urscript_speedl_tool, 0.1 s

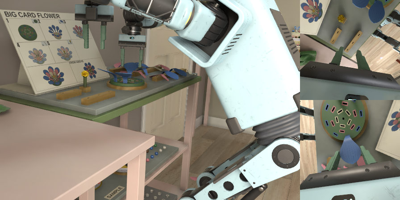R -68 194 1351, -1 99 -14, -100 0 9, 62. L -170 94 1031, 1 100 0, 100 -1 -10, 40. Base. Camera 1085, 1 25 97, 100 -5 0

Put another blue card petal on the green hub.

speedl(in_tool([0.001, 0.000, 0.004, 0.00, 0.00, 0.00]), a=5) # right
rq_move(88) # right
speedl(in_tool([0.000, 0.000, 0.000, 0.00, 0.00, 0.00]), a=5) # left
rq_move(162) # left
set_base([0.000, 0.000, 0.00])
